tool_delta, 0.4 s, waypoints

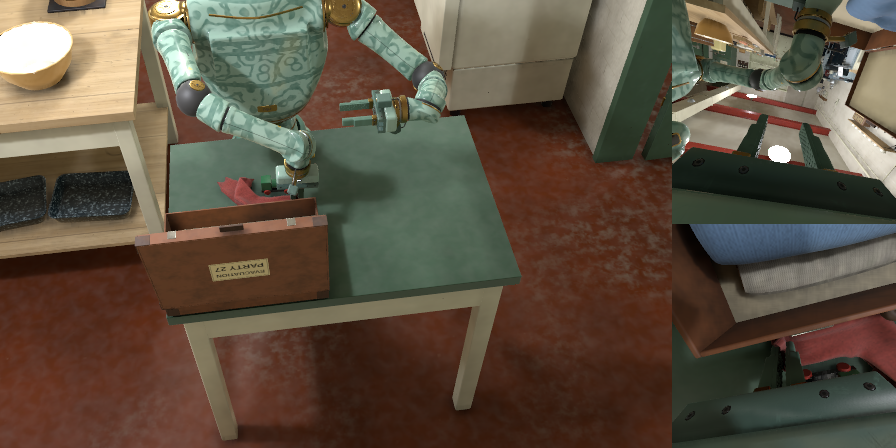R -138 1527 1357, -7 100 -1, -99 -7 -12, 6. L 0 1245 1393, -99 -1 -12, 12 0 -99, 45. Base. Camera 1542, -1 77 64, 100 2 0

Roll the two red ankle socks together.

R500506493501501500501 L500500500 B500500500
